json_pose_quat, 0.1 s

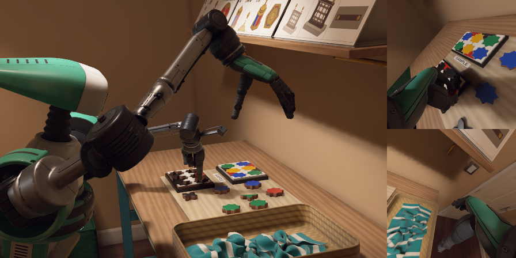R 585 -76 388, 0 0 -100, 100 0 0, 96, tips 15 -12 123, 21 106 124, 4 106 125, -13 107 122, -28 104 102. L 394 495 64, 1 -1 -100, 3 -100 1, 5, tips 15 -31 124, 16 -58 125, 7 -45 63, -10 -42 56, -22 -42 51. Base. Camera 534 -1268 636, -8 97 -23, 100 7 -6
{"right": {"position": [0.585, -0.076, 0.388], "rotation": [0.001, -0.707, -0.707, 0.001], "gripper": 0.096, "thumb": [0.015, -0.012, 0.123], "index": [0.021, 0.106, 0.124], "middle": [0.004, 0.106, 0.125], "ring": [-0.013, 0.107, 0.122], "little": [-0.028, 0.104, 0.102]}, "left": {"position": [0.394, 0.495, 0.064], "rotation": [0.005, 1.000, 0.014, 0.006], "gripper": 0.005, "thumb": [0.015, -0.031, 0.124], "index": [0.016, -0.058, 0.125], "middle": [0.007, -0.045, 0.063], "ring": [-0.010, -0.042, 0.056], "little": [-0.022, -0.042, 0.051]}, "base": [0.000, 0.000, 0.000]}

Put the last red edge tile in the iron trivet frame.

{"left": {"position": [0.367, 0.512, 0.064], "rotation": [0.004, 0.998, 0.070, 0.001], "gripper": 0.000, "thumb": [0.017, -0.042, 0.121], "index": [0.017, -0.047, 0.122], "ring": [-0.011, -0.042, 0.056]}}
